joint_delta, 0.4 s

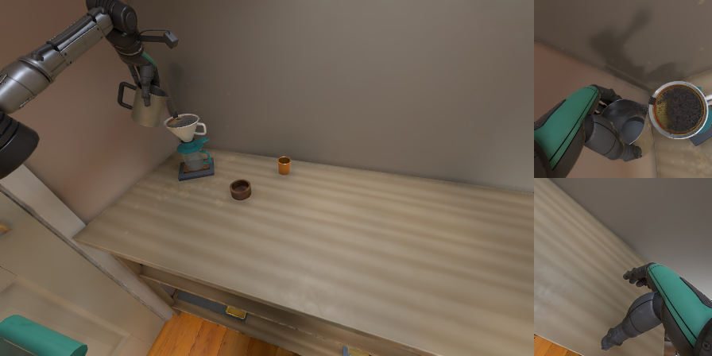R joints 54 132 -46 129 112 -43 8, 365 -431 232, 0 0 -100, 100 0 0, 96, tips 15 -12 123, 21 106 124, 4 106 125, -13 107 122, -28 104 102. L joints 109 52 -79 53 57 -80 18, 639 532 303, -9 23 -97, -91 -41 -1, 71, tips 16 -4 126, 21 -89 126, 4 -90 126, -13 -84 121, -27 -86 109. Torso joints 238. Base. Head 15 33. Camera 145 25 479, 73 22 -64, 26 -96 -3

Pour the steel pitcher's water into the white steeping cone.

R499500499500499501500500 L523530504654535425622485t500471498i499519499m500511498r500500500 B500500500
